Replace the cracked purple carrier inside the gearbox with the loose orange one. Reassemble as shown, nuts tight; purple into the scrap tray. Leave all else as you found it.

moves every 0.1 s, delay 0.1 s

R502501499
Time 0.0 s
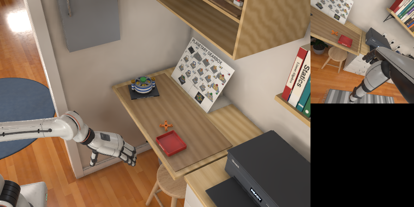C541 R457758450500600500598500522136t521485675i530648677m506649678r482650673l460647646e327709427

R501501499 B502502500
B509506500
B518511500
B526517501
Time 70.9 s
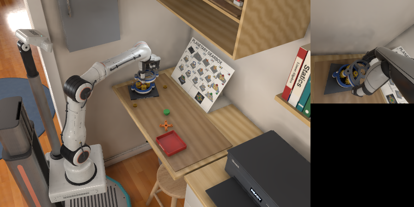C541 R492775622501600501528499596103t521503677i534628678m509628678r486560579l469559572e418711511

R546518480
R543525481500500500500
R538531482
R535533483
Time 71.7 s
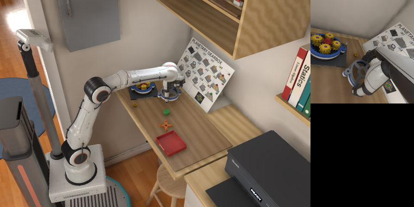C541 R525799608499600500527500596103t521503677i534628678m509628678r486561579l469559572e437718517

R500509499
R499503499
hold
hold
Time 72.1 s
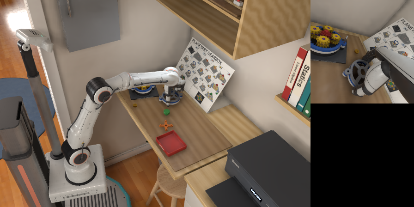C541 R526804608500600500528500596103t521503677i534628678m509628678r486561579l469559572e438719518

Rt500510501i500495501m500495500
Rt501500500i500500501m500500501
Rt500499500i500501500m500501500
Rt500499500i500502499m500502500
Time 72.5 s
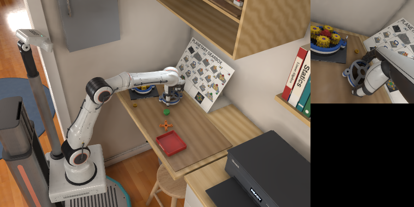C541 R526804608500600500528499596106t522501677i534628679m509628678r486561579l469559572e438719518

Rt500499500i500503499m500503500
Rt500498500i500503500m500504500
Rt500492500i500508500m500511500r500498505l501497503
Rt500492500m500513500l501497505
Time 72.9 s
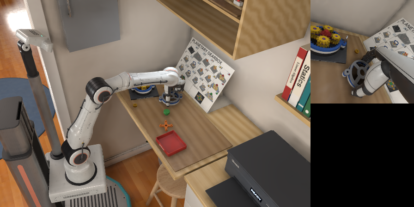C541 R526805608500600501528499596110t522499677i534632678m509630678r486561579l469559572e438719518

Rm500512500r500497510l501497508
Rt499500500m500508500r500499506l501499506
Rt500502500r500500505
Rm500500501r500499505l501500504
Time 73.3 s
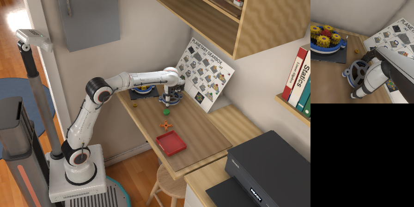C541 R526805608500600501528499596126t521492677i534638678m509642678r486558589l470556581e438719518

R499494499t500508502i499496501m500494501r500499502l501500502
R499485499t500515502i499493501m500490500r500500497l500501498
R497474500t500516502i499492501m500490500r500500496l501501496
R493466501500498500500t500495498i500504499m500501499r500500503l500500502
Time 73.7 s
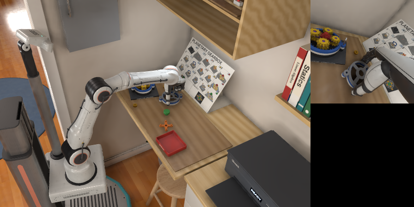C541 R526801608500600501528499596109t521503678i533632679m509635678r486558590l470556581e438718517

R483464506500494500500t500488498i501507499m500505500r500500503l501499504
R470468512500490500500t500487498i501507499m500505500r500500503
R460473516499487500500t500496499i500502500r500500502l500500501
R456475518499486501500
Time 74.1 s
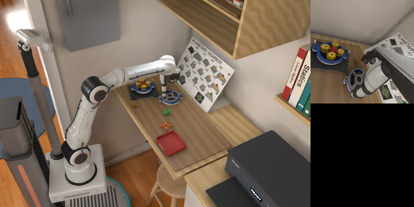C541 R517787612501600501517499599124t521493676i534639678m509638678r486557593l470555584e434716516

R455481519499485501500t500502500r500500501
R453489519499484501500
R452495519500485501500
R455499518500486501500
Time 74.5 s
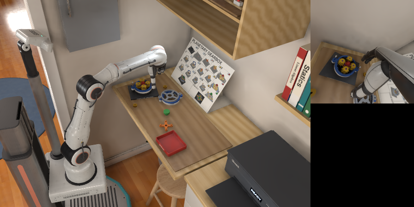C541 R497780620501600499494501600122t521495676i533639678m509639678r486557594l470556584e429715517

R464503514500488501500
R477508509500492501500
R488508504501496502500
hold
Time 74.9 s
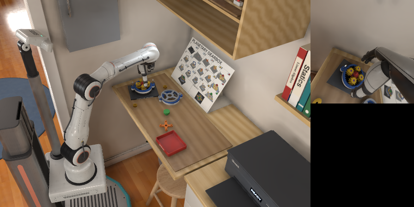C541 R484782626501600499479501598122t521495676i533639678m509639678r486557594l470556584e425714519

R499501499
hold
hold
hold
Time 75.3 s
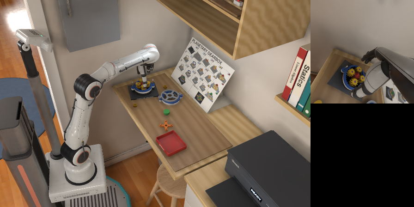C541 R483783626500600500478500598122t521495676i533639678m509639678r486557594l470556584e426715519

R500507499t500504500i500497500m500498500
R500516499t500506500i500495500m500495500
R500519498t500506500i500495500
R500515498t500504500i500495500m500495500
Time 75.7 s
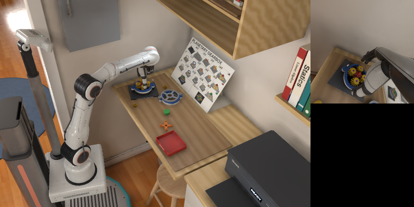C541 R483788626500600500478500598114t521500676i533634678m509635678r486557594l470556584e426715519

R500508499i500499500m500499500
Rt500508501i500497501m500497500r500500498l501500499
Rt500501500i500499500r500499500l501500500
Rt500499500r500500501
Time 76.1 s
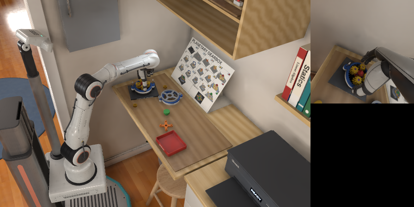C541 R483791626500600500478500598105t521505677i533631679m509632678r486557593l470556584e426715519

Rt500501500m500498500r500500501l500500501
Rt500504500i500496500m500495500
hold
Rt500504500i500495500m500495500
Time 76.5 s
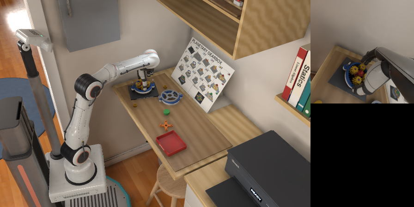C541 R483791626500600500478500598100t521507677i533628678m509628678r486557594l470556585e426715519

Rt500504500i500496500m500495500
Rt500504500i501496500m500495500
Rt500504500i501495500m500495500
Rt500504500i500495500m500495500
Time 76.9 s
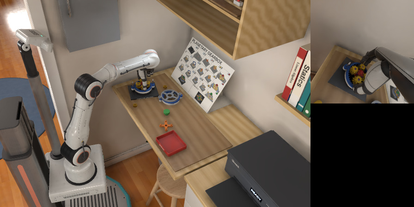C541 R483791626500600500478500598090t521511677i534623678m509622678r486557594l470556585e426715519

Rt500504500i500495500m500495500
Rt500499500i500495500m500499500
Rt500503500i500499500m500499499r500500499l500500499
Rt500509500i499498500m500497499r500500496l500500497
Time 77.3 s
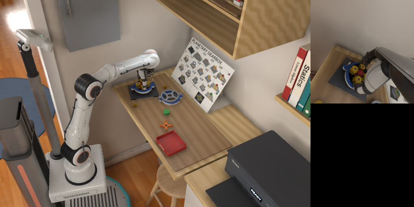C541 R483791626500600500478500598086t521511677i534618678m508619678r486557594l470556585e426715519

Rt501516499i499496500m500494499r500500496l501501496
Rt501516499i499494500m500493499r500500496l501501496
Rt501516499i499492500m500492499r500500496l501501496
Rt500515499i499491499m500491499r500500496l501501497
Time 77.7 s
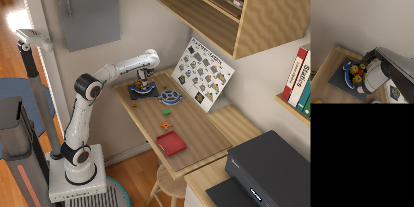C541 R483791626500600500478500598083t522515677i534620678m508618678r486557589l470557580e426715519

Rr500501496l501501497
Rr500501496l500501497
Ri500492500r500501496l500501497
Rr499501496l500501497
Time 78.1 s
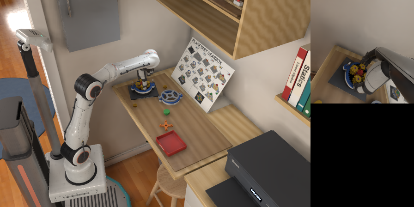C541 R483791626500600500478500598082t521515677i533619678m508617678r486558584l470558576e426715519

Rt500516499i500492500m500491499r499501497l500501497
Rt501512499i500492500m500490499r499502498
Rt501510499i500492499m500490499r500502498
Rt501510499i500493499m500490499l500500499
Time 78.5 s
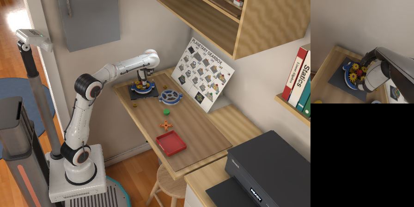C541 R483791626500600500478500598059t522528676i533607678m508610677r486559581l469559573e426715519

Rt500512499i499495500m500489499r500502499
Rt500512498
Rt500513498i500497500m500488498
Rt500514498i500496500m501487498
